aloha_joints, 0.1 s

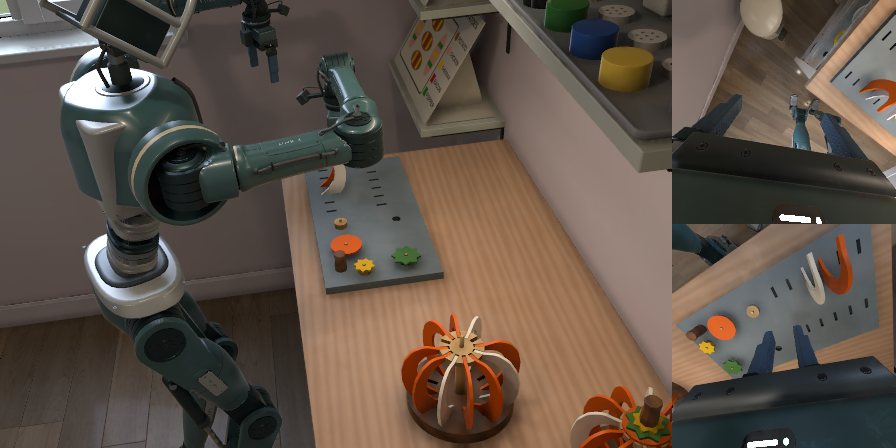R joints 91 18 -89 89 -89 91 -73, 466 -26 1030, 0 0 -100, 59 81 0, 27. L joints 107 64 -97 99 -81 98 -145, 453 344 1106, 0 0 -100, 0 -100 0, 110. Torso joints 452. Base. Camera -226 -1319 1902, 37 72 -59, 86 -50 -7
[1.876, 1.113, -1.688, 1.725, -1.416, 1.704, -2.526, 1.00, 1.592, 0.308, -1.561, 1.552, -1.550, 1.587, -1.266, 0.24, 0.452, 0.000, 0.000, 0.000]

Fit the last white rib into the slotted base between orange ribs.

[1.876, 1.113, -1.688, 1.726, -1.416, 1.705, -2.525, 1.00, 1.580, 0.140, -1.567, 1.396, -1.562, 1.577, -1.438, 0.24, 0.452, 0.000, 0.000, 0.000]
